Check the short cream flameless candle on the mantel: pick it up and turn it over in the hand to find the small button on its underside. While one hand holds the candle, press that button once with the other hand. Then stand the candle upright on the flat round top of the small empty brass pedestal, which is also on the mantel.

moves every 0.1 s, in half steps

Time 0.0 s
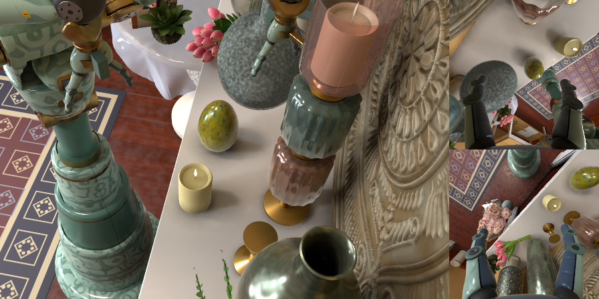C554 R462629365500600500581500558083t500451596i500549597e401603373 L533646404500600500419500442083t500550596i500451597e509620460

R496500501 L496498501
Lt500495502i500503501
R496498501 Lt500475507i500513505
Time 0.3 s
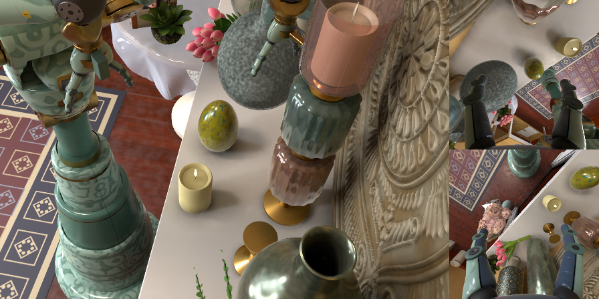C554 R462630365500600500581500558083t500451596i500549597e402603373 L533646404500600500419500442083t500549597i500451597e509620460

Lt500453505i500528507
Lt500438493i500536505
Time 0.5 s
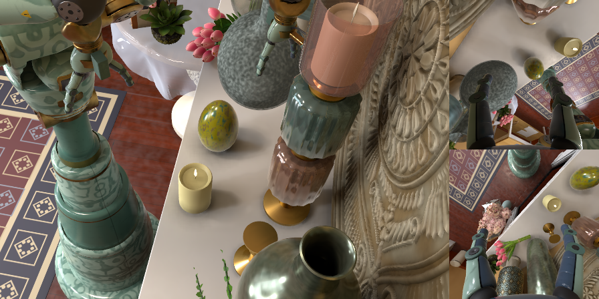C554 R462629365500600500581500558083t500451596i500549597e402603373 L533646404500600500419500442056t500528603i500461601e509620460

Lt500447484i500533502
hold
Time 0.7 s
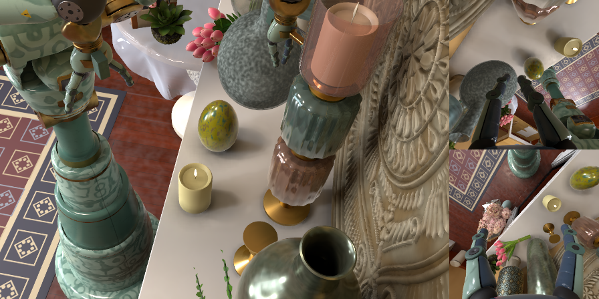C554 R462629365500600500581500558083t500451596i500549597e402603373 L533646404500600500419500442000t500489597i500482604e509620460

Lt500486491i500506500
Lt500493495i500512498
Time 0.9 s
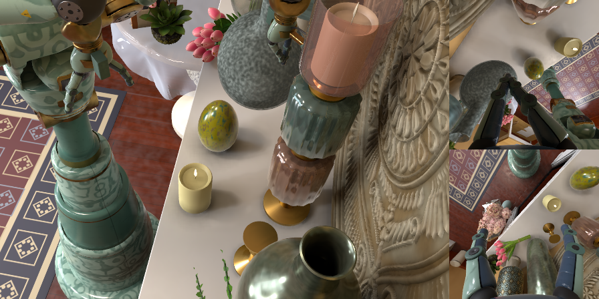C554 R462629365500600500581500558083t500451596i500549597e402603373 L533646404500600500419500442000t500485594i500479604e509620460

Lt500496497i500516493
Lt500506500i500516482
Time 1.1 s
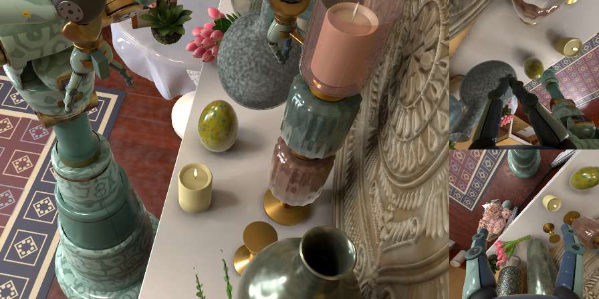C554 R462629365500600500581500558083t500451596i500549597e402603373 L533646404500600500419500442000t500486595i500482603e509620460

Lt500513501i500514471
Li500509473
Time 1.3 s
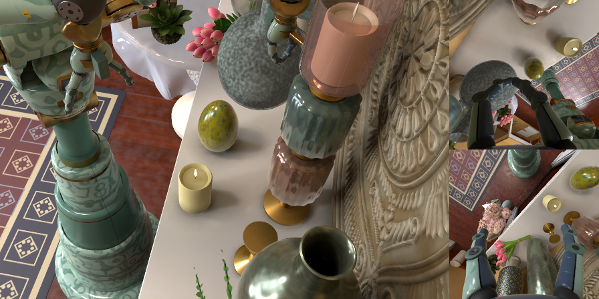C554 R462629365500600500581500558083t500451596i500549597e402603373 L533646404500600500419500442000t500495596i500488589e509620460

Lt500509501
Lt500505500i500499490
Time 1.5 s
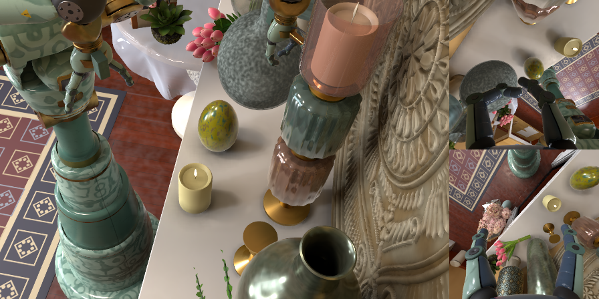C554 R462629365500600500581500558083t500451596i500549597e402603373 L533646404500600500419500442000t500499596i500493575e509620460

Lt500503500i500499496
hold
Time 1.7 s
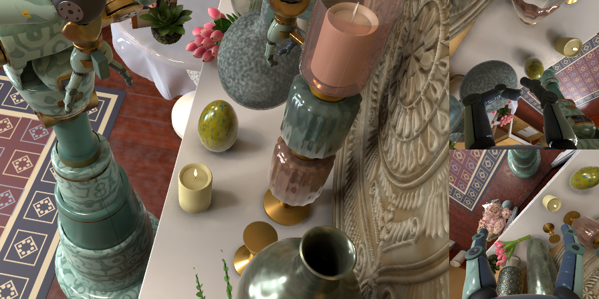C554 R462629365500600500581500558083t500451596i500549597e402603373 L533646404500600500419500442000t500500596i500492573e509620460

R496506501499492499500 Li500500499
R496516504499482496500 Lt500499501i500501499
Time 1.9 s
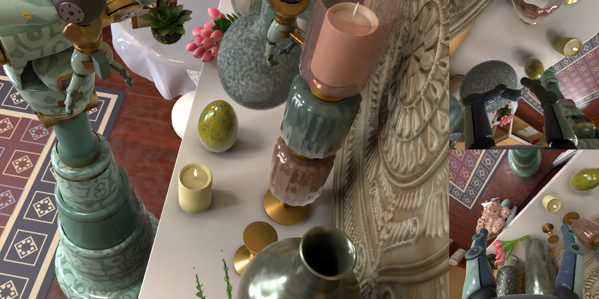C554 R462630365500600500580500560083t500450596i500549597e401603373 L533646404500600500419500442000t500501596i500492572e509620460

R497528508499466496500
R498542510497448494500
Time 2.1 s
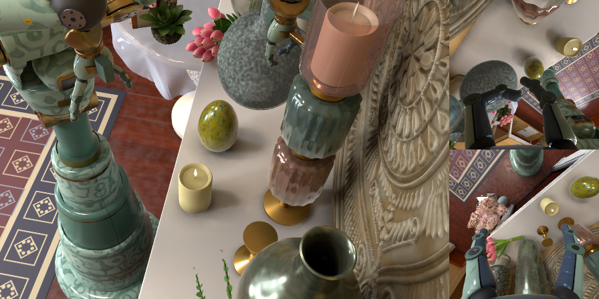C554 R463634366502600499568499573083t500450596i500549597e400604371 L533646404500600500419500442000t500500597i500493572e509620460

R501552513496436490500e486518472
R501556513495432488500e486520472
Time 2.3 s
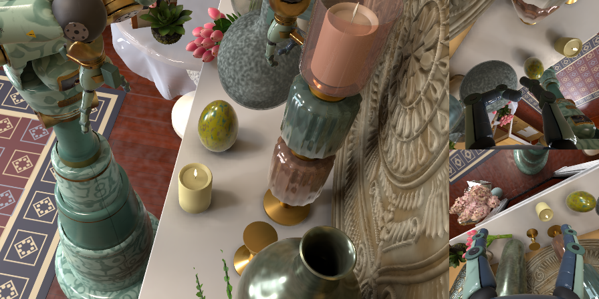C554 R463641367507600499547498588083t500450596i500549597e398606368 L533646404500600500419500442000t500500597i500493572e509620460

R501558513493430490500e490526468
R502558514491428490500e493528469
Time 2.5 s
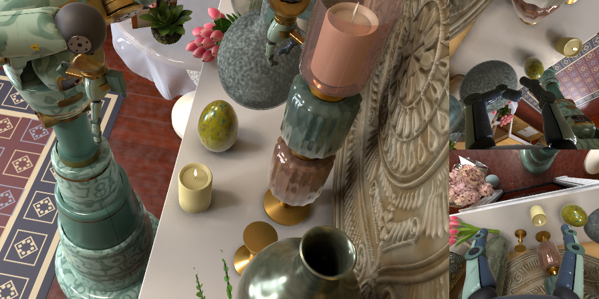C554 R464647369511599498521499598083t500450596i500549597e396609365 L533646404500600500419500442000t500500597i500493572e509620460

R502556514488428490500e493528471
R501556513486430488500e494530473
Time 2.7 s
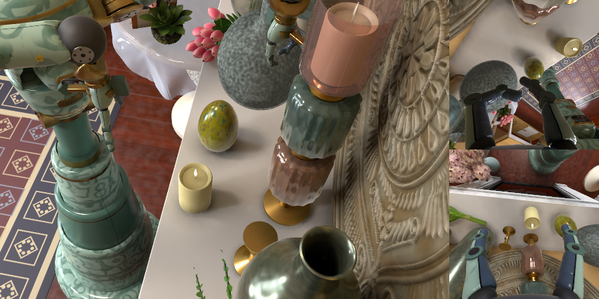C554 R465654370516599497494504600083t500450596i500549597e395612362 L533646404500600500419500442000t500500597i500493572e509620460

R502556511485430487500e494532473
R502556511482430487500e498532474
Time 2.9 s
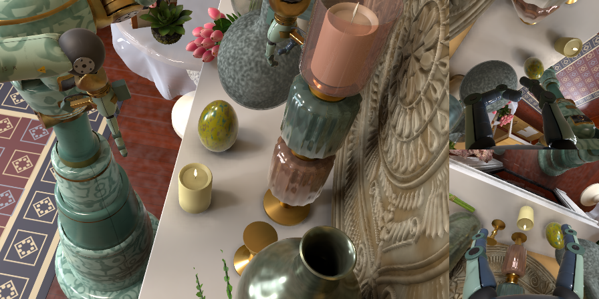C554 R466660371522597496468511594083t500450596i500549597e394615359 L533646404500600500419500442000t500500597i500493572e509620460

R504554513479432486500e500530476
R504554513478432488500e499530479
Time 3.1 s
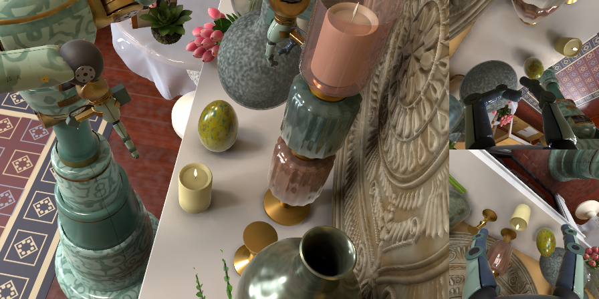C554 R467666373528596495445521581083t500450596i500549597e394618356 L532646404500600500419500442000t500500597i500493572e509620460

R502554511475432488500e501530480
R504554510472434485500e499530482
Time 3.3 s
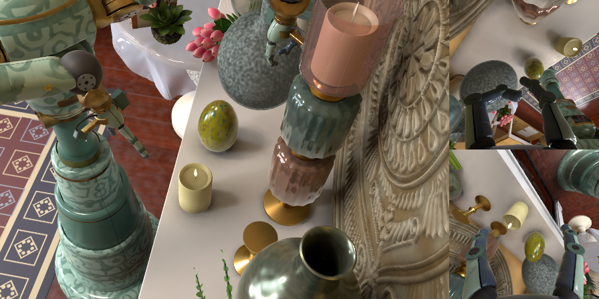C554 R467672374535594493428531562083t500450596i500549597e394621354 L533646404500600500419500442000t500500597i500493572e509620460

R504552510471436483500e502528485
R504550510468436483500e503528486
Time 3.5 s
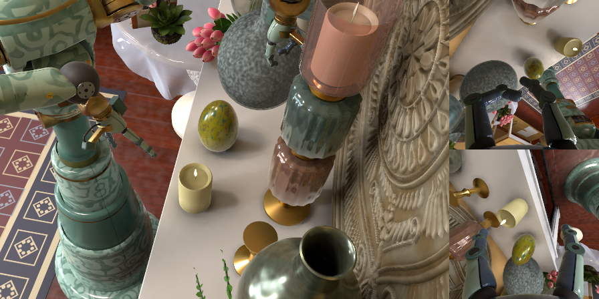C554 R468678375542590492418542538083t500450596i500549597e394624353 L533646404500600500419500442000t500500597i500493572e509620460

R505550509464438484500e508526488
R507550510463440483500e509526489
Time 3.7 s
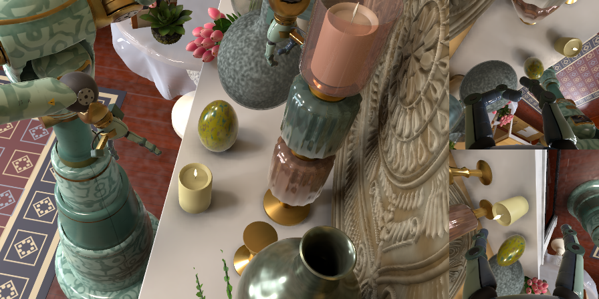C554 R470684376550586491414551511083t500450596i500549597e395627351 L532646404500600500419500442000t500500597i500493572e509620460

R507548510460442483500
R507546507456444481500
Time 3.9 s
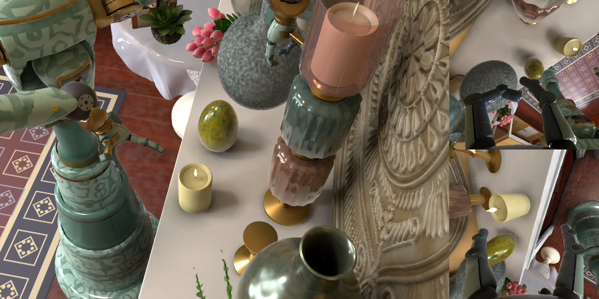C554 R470688376556583490417555491083t500450596i500549597e396630350 L533646404500600500419500442000t500500597i500493572e509620460

R508544506454448480500
R510544507453450478500
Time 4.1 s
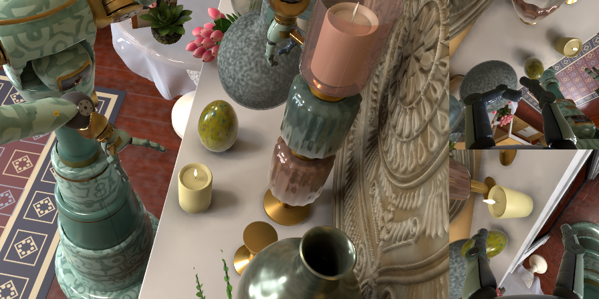C554 R472694377566574488429556459083t500450596i500549597e398634349 L533646404500600500419500442000t500500597i500493572e509620460

R510542507449454477500
R510538505447458475500
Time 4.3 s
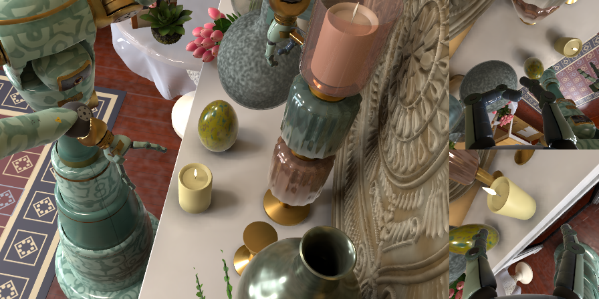C554 R474699378574565486442552436083t500450596i500549597e400639348 L533646404500600500419500442000t500500597i500493572e509620460

R510536505446460474500
R511534503443464471500
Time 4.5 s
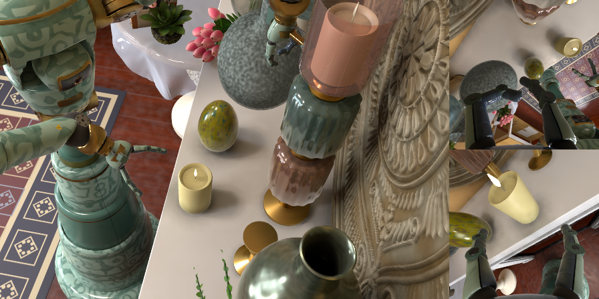C554 R475703378582555485458541419083t500450596i500549597e401646347 L533646404500600500419500442000t500500597i500493572e509620460

R513530502443470471500
R513528502443476471500
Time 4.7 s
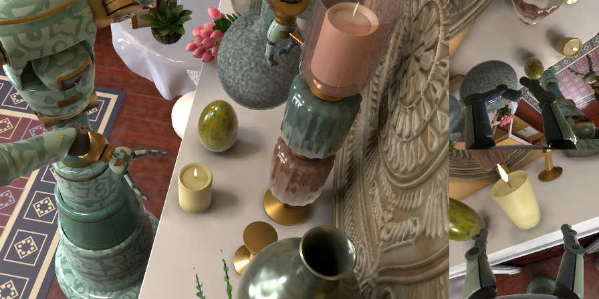C554 R477706378589542483471526408083t500450596i500549597e403652346 L532646404500600500419500442000t500500597i500493572e509620460

R513522502450482472500
R508516500460488474500
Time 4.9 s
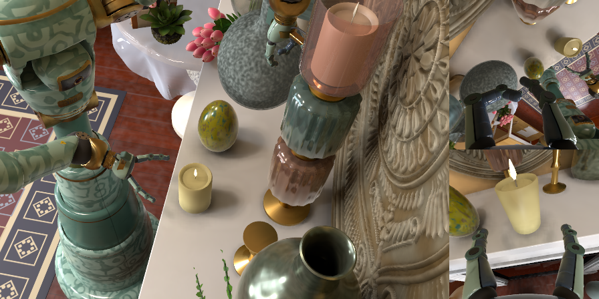C554 R479708378594530483478512403083t500450596i500549597e405658347 L533646404500600500419500442000t500500597i500493572e509620460

R506510500471492480500
R503506500481496488500
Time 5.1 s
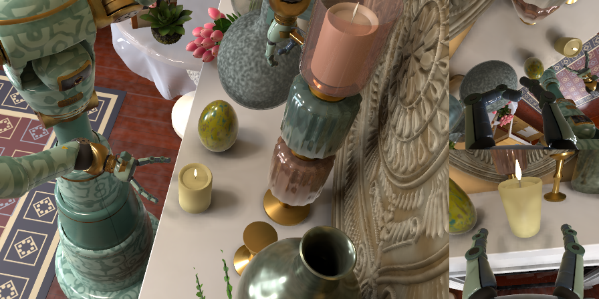C554 R480709378596522482481503402083t500450596i500549597e406661347 L533646404500600500419500442000t500500597i500493572e509620460

R500502500489498494500
R499500501494498497500
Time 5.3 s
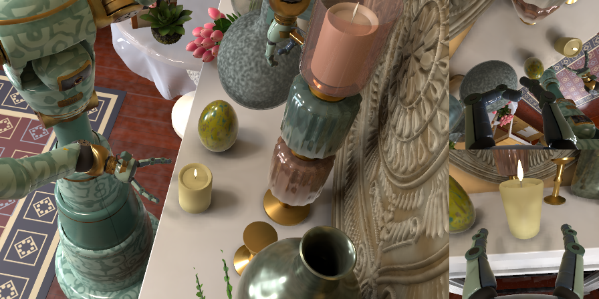C554 R480710378596520482482500402083t500450596i500549597e406662348 L533646404500600500419500442000t500500597i500493572e509620460

hold
R497498500
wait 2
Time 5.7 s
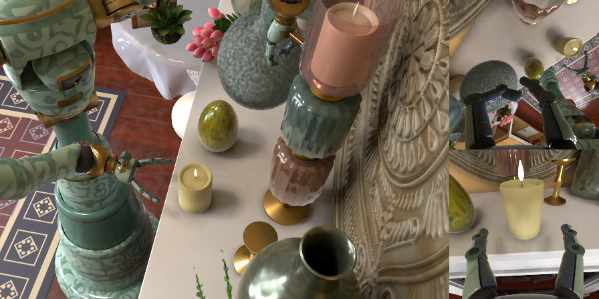C554 R480710378597519483482500402083t500450596i500549597e407663348 L533646404500600500419500442000t500500597i500493572e509620460

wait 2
R496498501
R493496501
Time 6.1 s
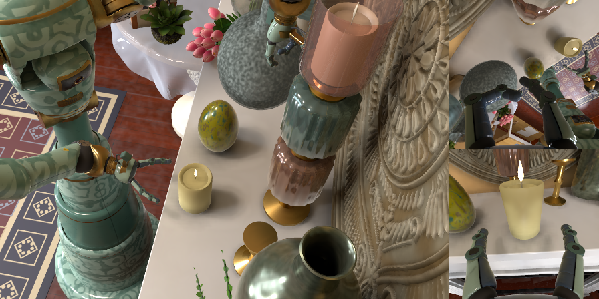C554 R480710378597519483482500402083t500450596i500549597e407663348 L533646404500600500419500442000t500500597i500493572e509620460

hold
hold
R499500501
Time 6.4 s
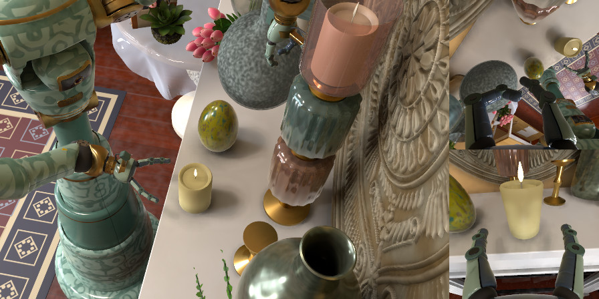C554 R480709378597519483482500402083t500450596i500549597e406662348 L533646404500600500419500442000t500500597i500493572e509620460

R511502500
R527502497
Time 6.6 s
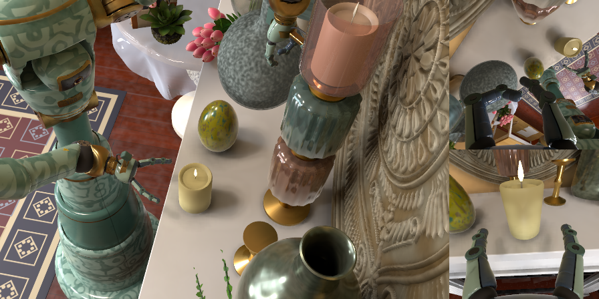C554 R481710378597519483482500402083t500450596i500549597e407663348 L532646404500600500419500442000t500500597i500493572e509620460

R544506495
R556508492
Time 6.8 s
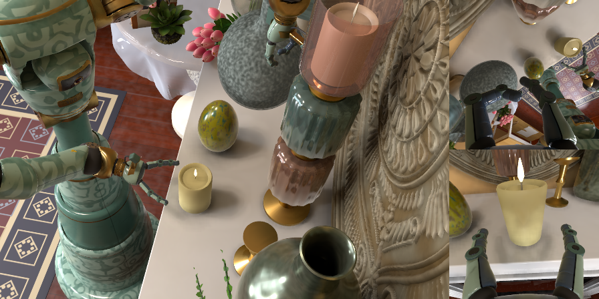C554 R486711377597519483482500402083t500450596i500549597e410663349 L532646404500600500419500442000t500500597i500493572e509620460

R553508492501500499500
R543506493
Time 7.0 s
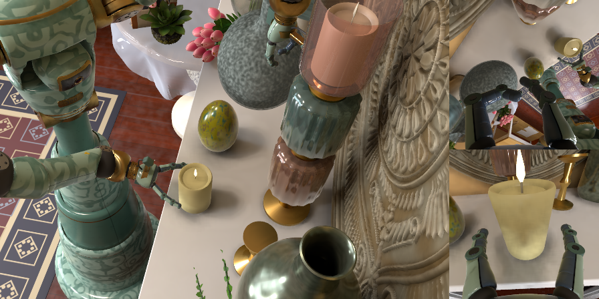C554 R492712376597519483482500402083t500450596i500549597e414664351 L533646404500600500419500442000t500500597i500493572e509620460

R526504495
R513502496
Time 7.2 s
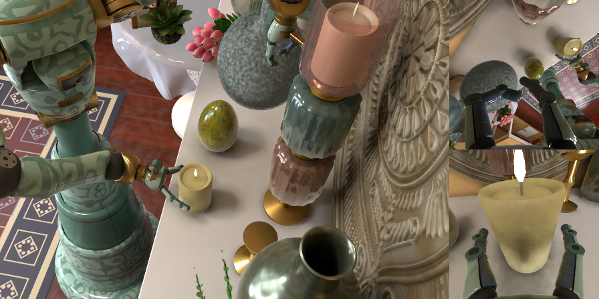C554 R496712376597519483482501402083t500450596i500549597e416665352 L533646404500600500419500442000t500500597i500493572e509620460

R504500499
R501498501
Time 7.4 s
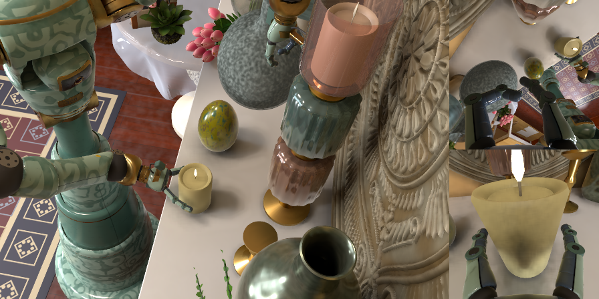C554 R497713375597519483482501402083t500450596i500549597e416665353 L533646404500600500419500442000t500500597i500493572e509620460

R499498501
hold
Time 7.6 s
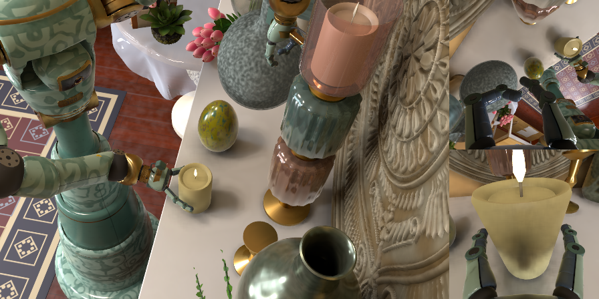C554 R497713375597519483482501402083t500451596i500549597e416665353 L533646404500600500419500442000t500500597i500493572e509620460

hold
Rt500505500i500495500
hold
Rt500505500
Rt500504500i500496500
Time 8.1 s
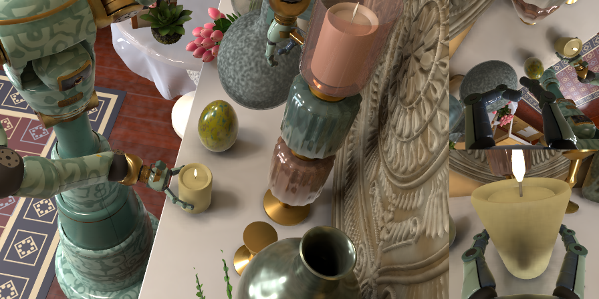C554 R497713375597519483482501402077t500456597i500544597e416665353 L533646404500600500419500442000t500500597i500493572e509620460

Rt500504500i500496500
Ri500496500
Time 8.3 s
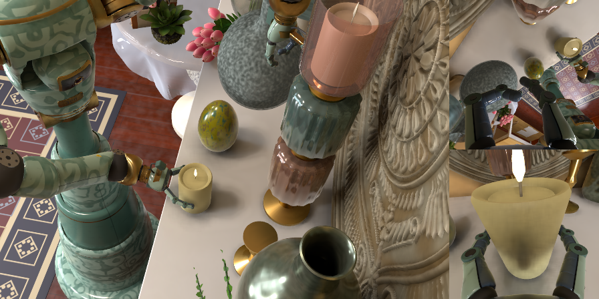C554 R497713375597519483482501402070t500459597i500541597e416665353 L533646404500600500419500442000t500500597i500493572e509620460

Rt500503500i500496500
Ri500496500
Rt500502500i500496500
Rt500503500i500501500
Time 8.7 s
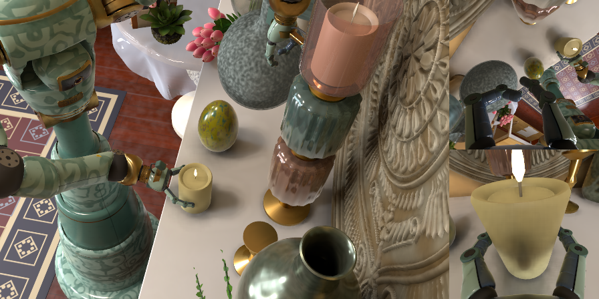C554 R497713375597519483482501402067t500461597i500539597e416665353 L533646404500600500419500442000t500500597i500493572e509620460

Rt500501500i500499500
Rt500514501i500476499
Rt500529496i500456489
Rt500539490i500446477
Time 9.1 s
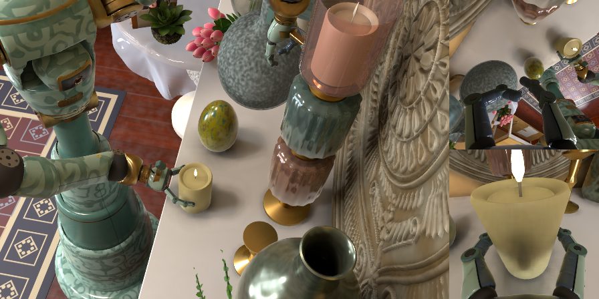C554 R497713375597519483482501402063t500462597i500536597e416665353 L533646404500600500419500442000t500500597i500493572e509620460

R496488501t500539490
R492470500t500540488i500448475
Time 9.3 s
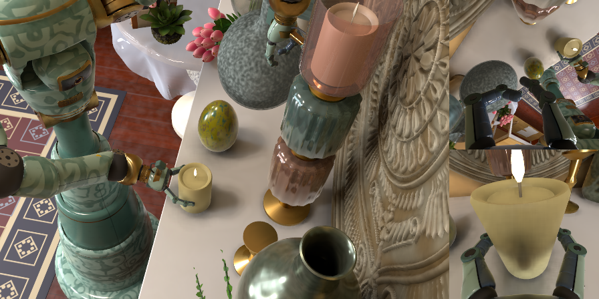C554 R497712375597519483482501402062t500463597i500536597e416665352 L533646404500600500419500442000t500500597i500493572e509620460

R488448492501502499500 L486498502494500503500
R481434485506502497500i500447475 L469500507484500506500
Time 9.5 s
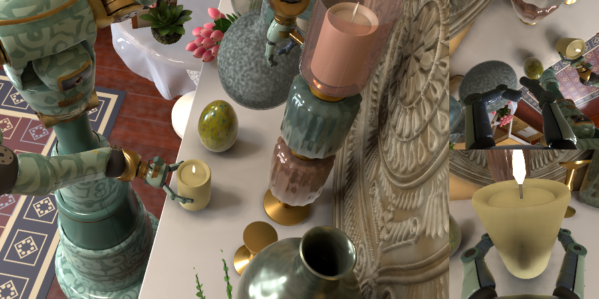C554 R496707374597519482482501402061t500464597i500536597e415661351 L532646404499600498419498442000t500500597i500493572e509620461

R478434479521504494500 L452502506473500509500
R480444478547508486500 L441502495464500514500
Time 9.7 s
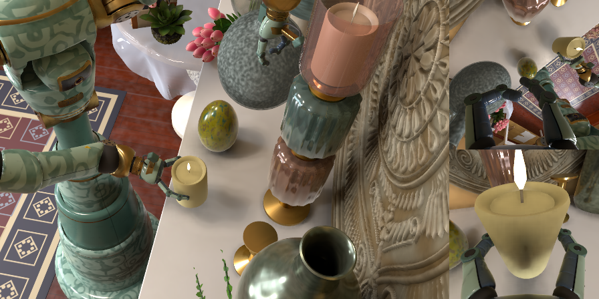C554 R494699372597518482480509402061t500464597i500536597e410656349 L527647404496599488419489442000t500500597i500493572e510623467

R481456477567510482500 L440506482463500515500
R484466474572510480500 L449508471468500513500e512532519
